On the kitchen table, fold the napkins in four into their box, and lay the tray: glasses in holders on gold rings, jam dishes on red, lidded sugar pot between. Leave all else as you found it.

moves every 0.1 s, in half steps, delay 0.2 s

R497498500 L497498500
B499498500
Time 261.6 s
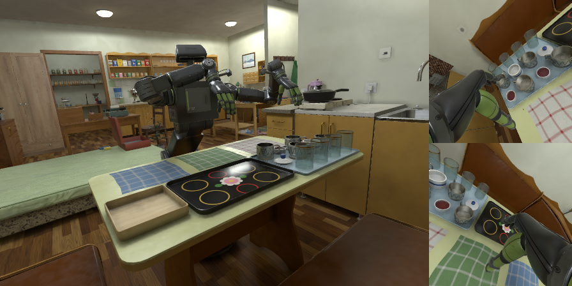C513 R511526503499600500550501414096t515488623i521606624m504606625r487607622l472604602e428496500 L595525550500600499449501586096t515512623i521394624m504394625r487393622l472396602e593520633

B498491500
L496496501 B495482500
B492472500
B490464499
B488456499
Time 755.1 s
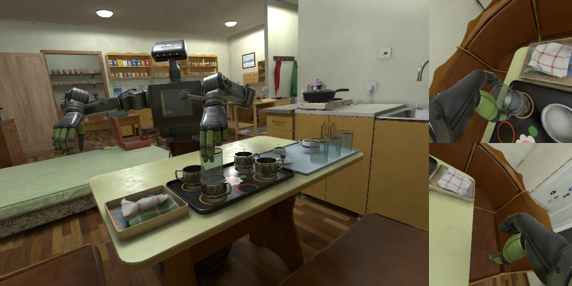C513 R374544445502599486513486402060t515510625i521584625m504585626r488584622l472587609e322515533 L494546409500600500513501599060t515491625i524416625m506415625r490458556l478459551e532511500

L503508503
L503508503
L501508502
L501508502
L501508502
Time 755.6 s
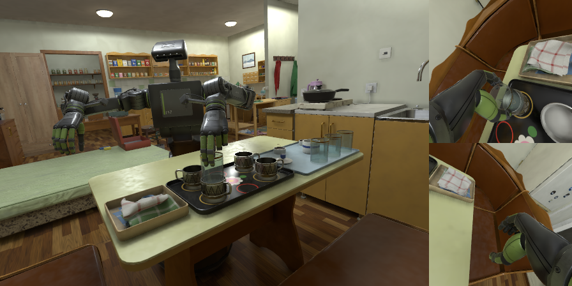C513 R374544445502599486513486402060t515510625i521584625m504585626r488584622l472587609e322515533 L495549409500600500513500599060t515491625i524416625m506415625r490458556l478459551e532513500

L501508504
L501510504
L501510502
L501508502
L501504502
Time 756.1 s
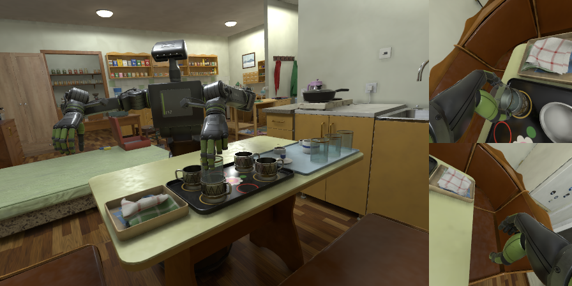C513 R374544445502599486513486402060t515510625i521584625m504585626r488584622l472587609e322515533 L494552409500600500513500599060t515491625i524416625m506415625r490458556l478459551e532515501

L503504503
L503504503
hold
L501502502
L501502502
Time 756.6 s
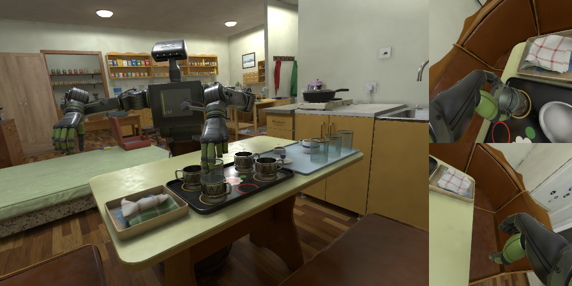C513 R374544445502599486513486402060t515510625i521584625m504585626r488584622l472587609e322515533 L495554408500600500513500599060t515491625i524416625m506415625r490458556l478459551e532516501

L500502503e499496498
L503502503e500492497
L501498502e497500500
hold
L501498502
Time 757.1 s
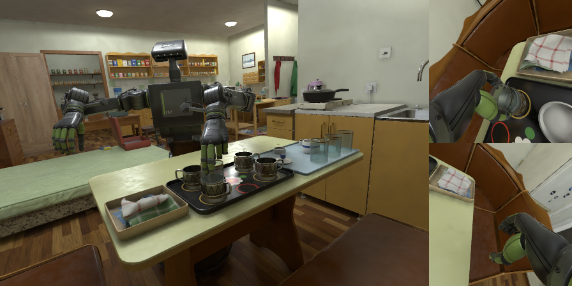C513 R374544445502599486513486402060t515510625i521584625m504585626r488584622l472587609e322515533 L494555408500600500513500599060t515491625i524416625m506415625r490458556l478459551e532515501

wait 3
Lt501477497m501512498r500499499
L503498503t500489500i499506500m500506500r500499500
Lt500501500i500499500m499500500r500501500
Lt500502500i500498500m499498500r500501500
Lt500504500i500496500m500496500
Lt500511500i500489500m501488500r500501502l500501501
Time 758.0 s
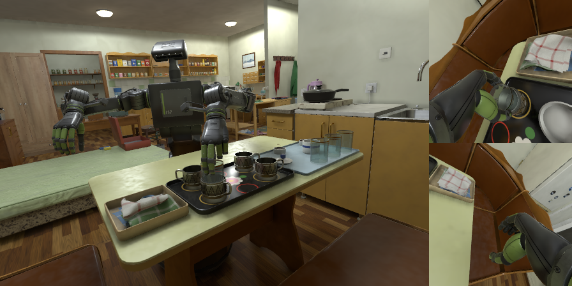C513 R374544445502599486513486402060t515510625i521584625m504585626r488584622l472587609e322515533 L494555408500600500513500599063t515492625i524415625m506414626r490458556l478459551e532516501

Lt500513500i500488500m501488500r500501506l500501503
Lt500508500m500492500l501503504
Li500497500l501501505
L501496502r500500502
L501492502r500500502l500499503
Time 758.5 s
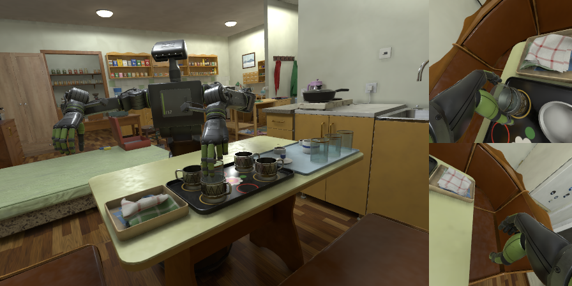C513 R374544445502599486513486402060t515510625i521584625m504585626r488584622l472587609e322515533 L494555408500600500513500599089t515505625i524401625m506401626r490460562l479461556e532516501

L501486502r500500502l500500502
L501480502r500500502
L501474502r500500502l501500501
L500466503
L501466504r500500501
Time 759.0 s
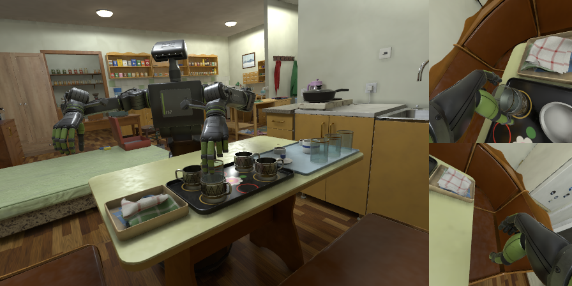C513 R374544445502599486513486402060t515510625i521584625m504585626r488584622l472587609e322515533 L494552408500600500513500599089t515505625i524401626m506401626r490460565l478461559e532515501

L503472503
L504478502
L501486502
L501492502
hold
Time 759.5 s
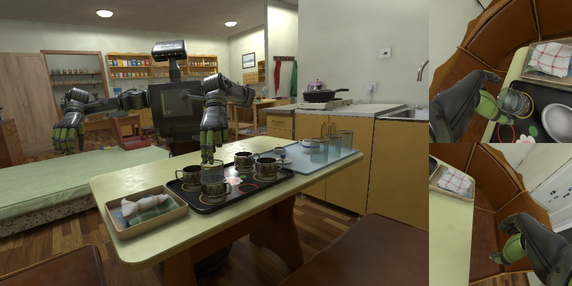C513 R374544445502599486513486402060t515510625i521584625m504585626r488584622l472587609e322515533 L495545408500600499513501599089t515505625i524401626m506401626r490460566l479461559e532511500

hold
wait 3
L504498505
hold
hold
hold
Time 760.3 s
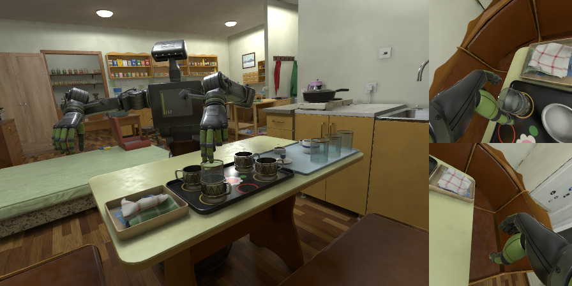C513 R374544445502599486513486402060t515510625i521584625m504585626r488584622l472587609e322515533 L495545409500600500513500599089t515505625i524401626m506401626r490460566l479461559e532511500

L508498506
L518496511
L533492519
L545490527
L559490534500498500500
L570490540500496500500
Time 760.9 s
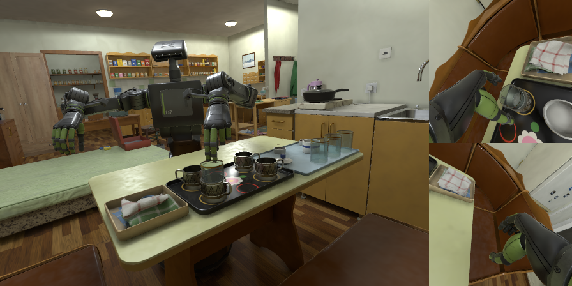C513 R374544445502599486513486402060t515510625i521584625m504585626r488584622l472587609e322515533 L498544411500600499513501599089t515505625i524401626m506401626r490460566l479461559e536512502

L576492545500494500500
L578496546501492502500e562498544
L581498546503490500500
L581498546502490499500
L579500548500490500500
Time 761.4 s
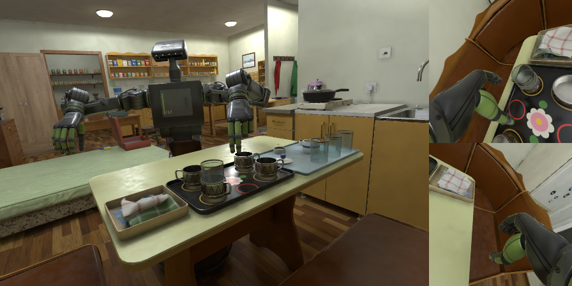C513 R374544445502599486513486402060t515510625i521584625m504585626r488584622l472587609e322515533 L518543422500600499508501600089t515505625i524401626m506401626r490460566l479461559e555512515

L579500548500488500500
L582500548500488500500
L582500548501490502500
L581498546501490502500
L579500548502488499500
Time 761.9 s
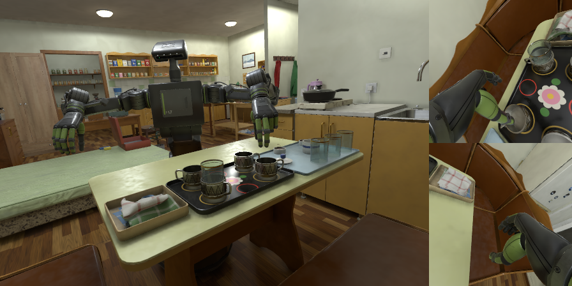C513 R374544445502599486513486402060t515510625i521584625m504585626r488584622l472587609e322515533 L540543435500600499497501600089t515505625i524401626m506401626r490460566l479461559e568514530

L579500548502488499500
L581500546500490500500
L581500546500490500500e526490557
L579498548500490500500e523486557
L579498548500488500500
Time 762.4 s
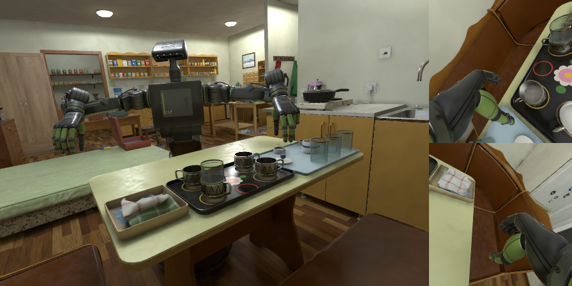C513 R374544445502599486513486402060t515510625i521584625m504585626r488584622l472587609e322516533 L561544447500600500488500599089t515505625i524401626m506401626r490460566l479461559e576512545

L579498548500488500500
L578500546500490500500
L578502546502490499500
L568504541500492500500
L563508538500494500500
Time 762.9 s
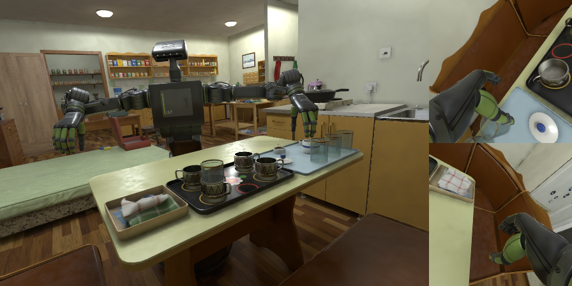C513 R375544445502599486513486402060t515510625i521584625m504585626r488584622l472587609e322515533 L583544459500600500478500597089t515505625i524401626m506401626r490460566l479461559e580510559

L553512533500496500500
L546514528
L537514524
L531512520
L519510513
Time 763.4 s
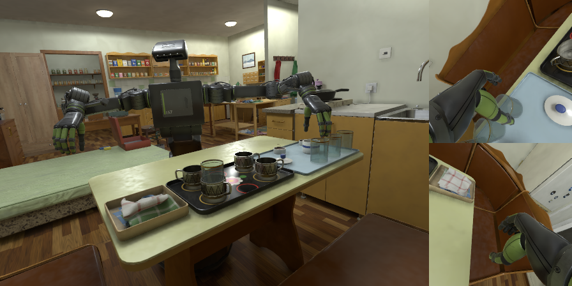C513 R375544445502599486513486402060t515510625i521584625m504585626r488584622l472587609e322515533 L598548468500600500474500596089t515505625i524401626m506401626r490460566l479461559e582509567

L512504508
L504500505
L500498503
hold
hold
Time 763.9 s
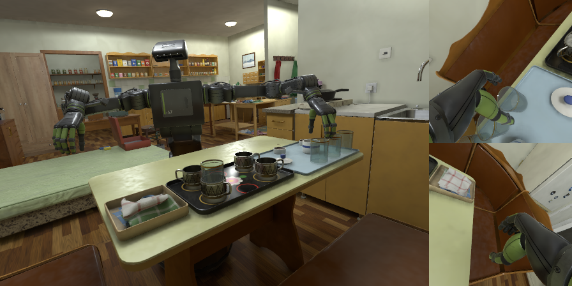C513 R375544445501599486513486402060t515510625i521584625m504585626r488584622l472587609e322515533 L602550471500600500474500596089t515505625i524401626m506401626r490460566l479461559e582508568

hold
hold
L496496501
hold
L497496500
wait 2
L498502501
L498510501
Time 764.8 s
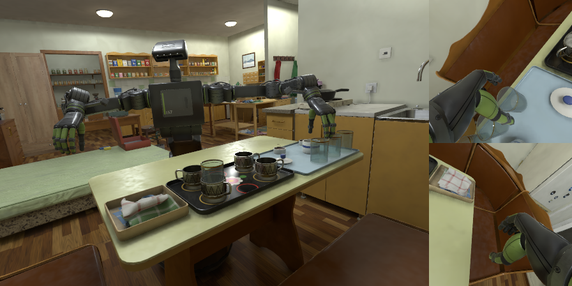C513 R375544445501599486513486402060t515510625i521584625m504585626r488584622l472587609e322515533 L602550471500600500474500596089t515505625i524401626m506401626r490460566l479461559e582508568

L498520501
L498526501
L498528501
L498526501
L498520501
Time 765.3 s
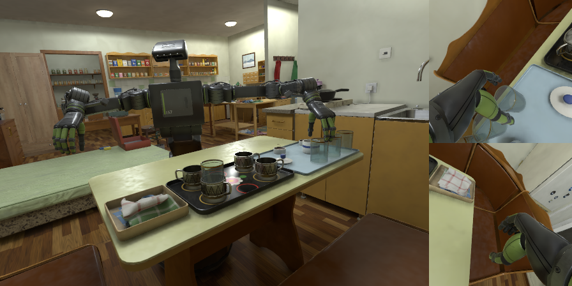C513 R375544445501599486513486402060t515510625i521584625m504585626r488584622l472587609e322515533 L602554470500600500474500596089t515505625i524401626m506401626r490460566l479461559e582509568

L498514501
hold
hold
hold
Lt500496500i500505500m500504500
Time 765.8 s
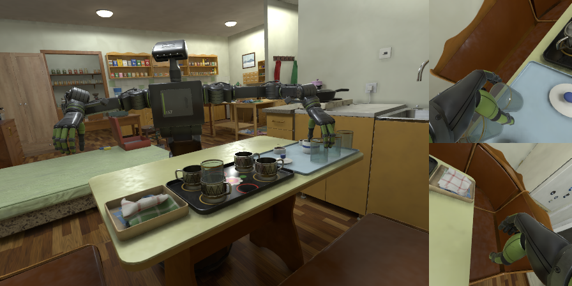C513 R375544445501599486513486402060t515510625i521584625m504585626r488584622l472587609e322515533 L602559470500600500474500596089t515505625i524401626m506401626r490460566l479461559e582509568

hold
Li500504500
Lt500497500i500504500m500504500
Lt500497500i500504500m500504500
Li500504500m500504500
Lt500497500i500504500m500504500
Li500504500m501505500
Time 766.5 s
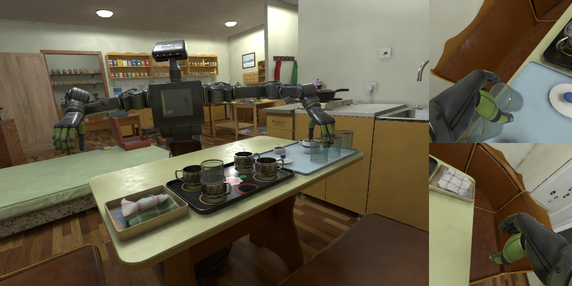C513 R375544445501599486513486402060t515510625i521584625m504585626r488584622l472587609e322515533 L602559470500600500474500596076t515499625i524409626m506407626r490460566l479461559e582509568

Lt500497500i500504500m501505500
Li500504500m500505500
Lt500497500i500504500m500505500
Li500505500m500505500
Lt500502500m500500499
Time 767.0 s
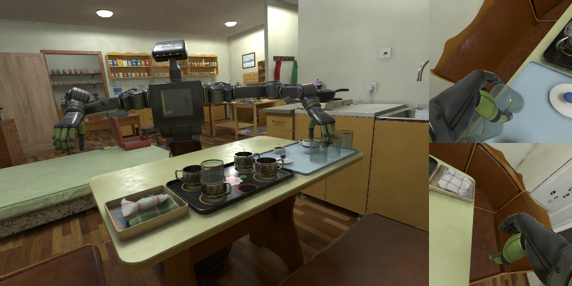C513 R375544445501599486513486402060t515510625i521584625m504585626r488584622l472587609e322515533 L602559470500600500474500596066t515495625i524415626m507414626r490460566l479461559e582509568

Lt500497500i500501500m500502499
Lt500487500i499504500m500506499r500500498l500500498
Lt501477498i499508499m500511498r500500497
Lt501476498i499510499m500511498l500500497
Lt501476498i499512499m500513498r500500497
Li499513499r500500497l501499498
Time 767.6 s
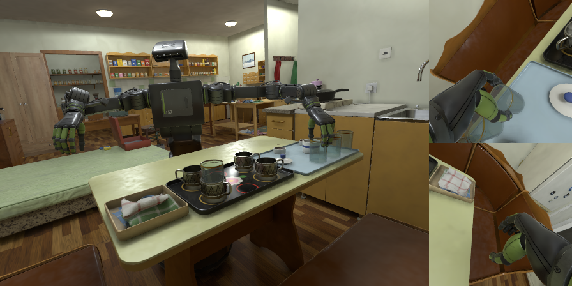C513 R375544445501599486513486402060t515510625i521584625m504585626r488584622l472587609e322515533 L602559471500600500474500596061t515493625i524418625m506417625r490460564l479460557e582509568

Lm500514497l501499498
Lr500500497l500499498
hold
Lr500499497l500500498
L500494500
L500490500r500499498l500499498
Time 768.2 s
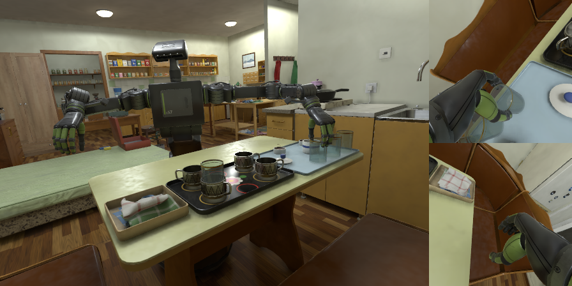C513 R375544445501599486513486402060t515510625i521584625m504585626r488584622l472587609e322515533 L602559470500600500474500596060t515493625i524419626m507418625r490460559l479459554e582509568

L498480501
L497470503
L497460503r500499499
L494452500
L487448498
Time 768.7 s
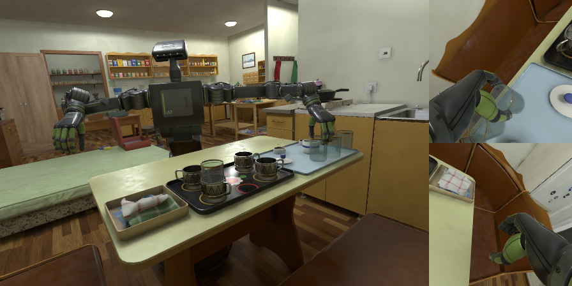C513 R375544445501599486513486402060t515510625i521584625m504585626r488584622l472587609e322515533 L602556470500600500474500596060t515493625i524419626m507418625r490459557l478458552e582509568

L479448494
L469450492
L461454492
L451462487500502500500
L440472483500506500500
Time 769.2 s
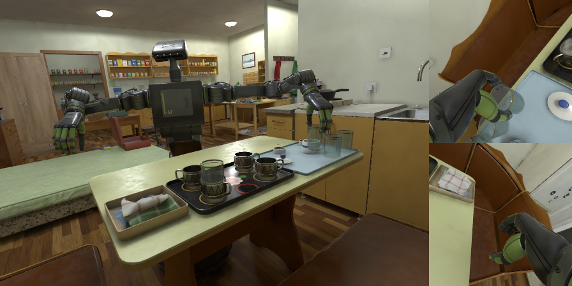C513 R375544445501599486513486402060t515510625i521584625m504585626r488584622l472587609e322515533 L598544469500600500474500596060t515493625i524419626m507418625r490458556l478458551e582508567

L429482480500508500500
L421492479500508500500
L419496478500508500500e497500473
L419498478500510500500e495498470
L421496479500510500500
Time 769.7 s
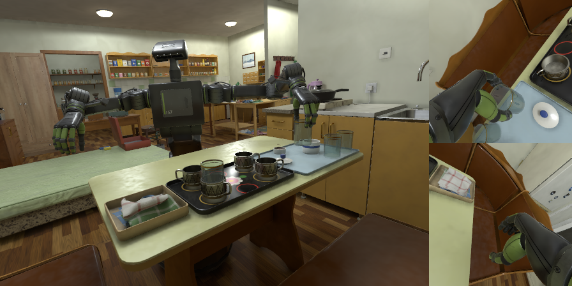C513 R375544445501599486513486402060t515510625i521584625m504585626r488584622l472587609e322515533 L579538464500600500479500598060t515493625i524419626m507418625r490458556l478458551e581509560

L419498481501510502500
L419496478500508500500
L419496478500508500500t502476497r499499500
L419496478500510500500
L421498479500510500500
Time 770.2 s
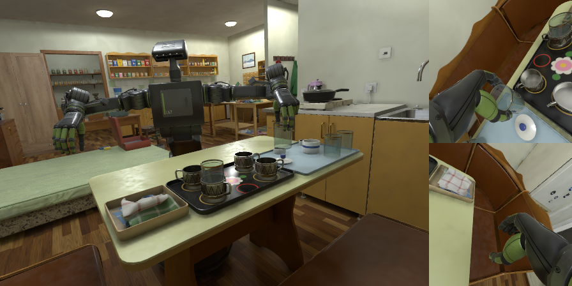C513 R375544445501599486513486402060t515510625i521584625m504585626r488584622l472587609e322515533 L560538458500600500487500599060t515493625i524419626m507418625r490458556l478458551e579510552

L418498479498510501500
L419496478500508500500
L419496478500508500500e475500450
L419496478500510500500e473498452
L421498479500510500500e471502451
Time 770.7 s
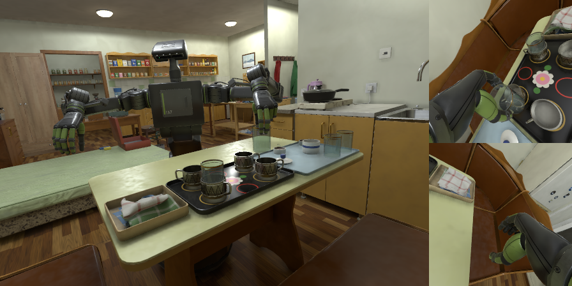C513 R374544445501599486513486402060t515510625i521584625m504585626r488584622l472587609e322515533 L536538451500600500496500600060t516494624i524419626m507418625r490457556l478458551e572512536

L421498479500508500500e466506450
L419496478498508501500e461498446
L421498479500510500500
L419498478500510500500
L418496476498510501500
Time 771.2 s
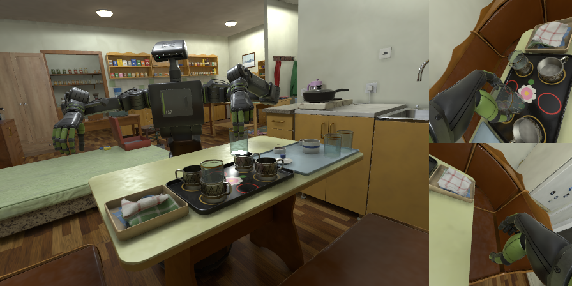C513 R374544445501599486513486402060t515510625i521584625m504585626r488584622l472587609e322515533 L516538445500600500503500600060t516494624i524419626m507418625r490457556l478458551e565512525

L419498478498508501500
L421498479500508500500
L426498480500508500500
L433500482498508501500
L446504487
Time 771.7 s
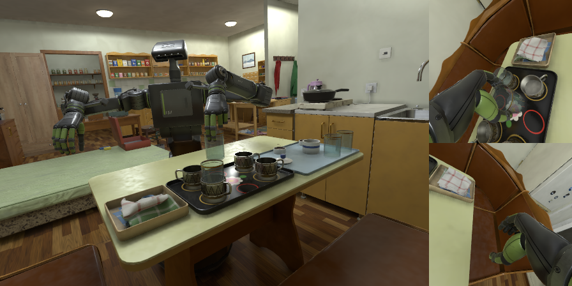C513 R374544445502599486513486402060t515510625i521584625m504585626r488584622l472587609e322516533 L492538438500600501513499599060t516494624i524419626m507418625r490457556l478458551e549512510

L455508489497502500500
L466508492499502498500
L475508493
L483506496e484496490
L490504498
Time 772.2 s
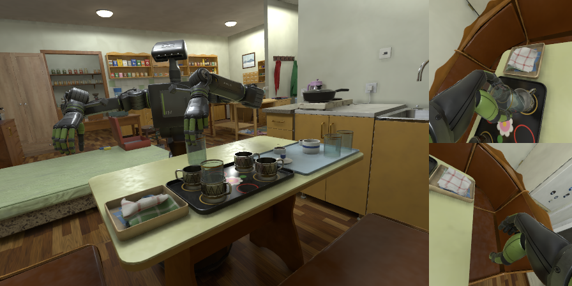C513 R374544445502599486513486402060t515510625i521584625m504585626r488584622l472587609e322515533 L479540434501600500516500599060t516494624i524419626m507418625r490457556l478458551e540513504

L497500500
L498498501
hold
hold
hold
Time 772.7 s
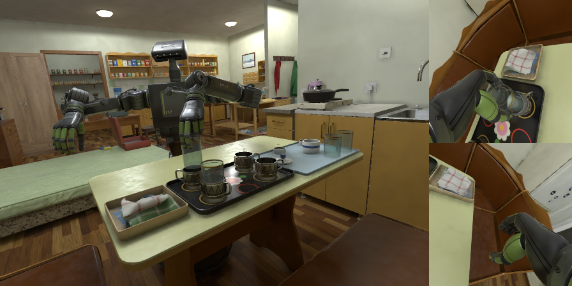C513 R374544445502599486513486402060t515510625i521584625m504585626r488584622l472587609e322515533 L477541433501600500516500599060t516494624i524419626m507418625r490457556l478458551e539512504

hold
L504498502
L505498503
hold
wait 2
L503500503
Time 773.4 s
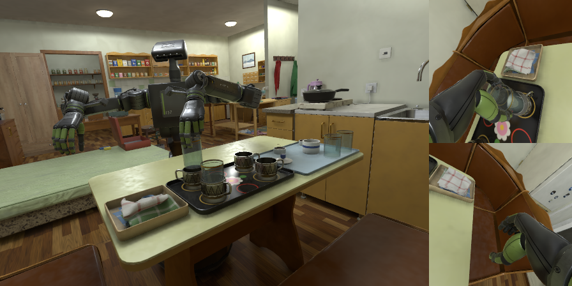C513 R374544445502599486513486402060t515510625i521584625m504585626r488584622l472587609e322515533 L477541433501600500516500599060t516494624i524419626m507418625r490457556l478458551e539513504

L501504502t500475498m499512498
L503506500
L501508502
L501510502
L501510502
L503508500
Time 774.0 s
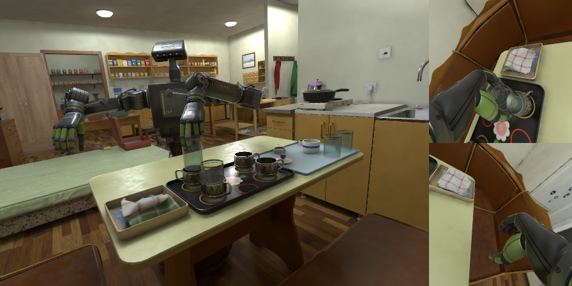C513 R374544445502599486513486402060t515510625i521584625m504585626r488584622l472587609e322515533 L477543433501600500516500599060t515493625i524419626m506418625r490457556l478458551e540513504

L501508502
L501508502
L501508502
L501508502
L501508502
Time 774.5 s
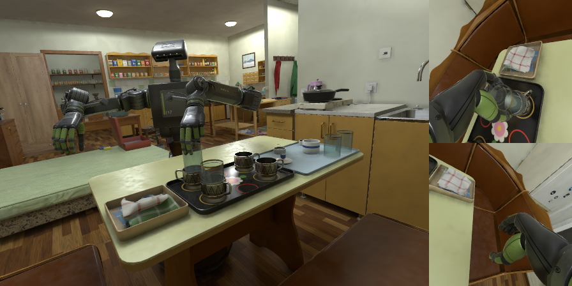C513 R374544445502599486513486402060t515510625i521584625m504585626r488584622l472587609e322515533 L477547432501600500516500599060t515493625i524419626m506418625r490457556l478458551e540515504

L501508502
L503508503
L503508503
L503508503
L501508502
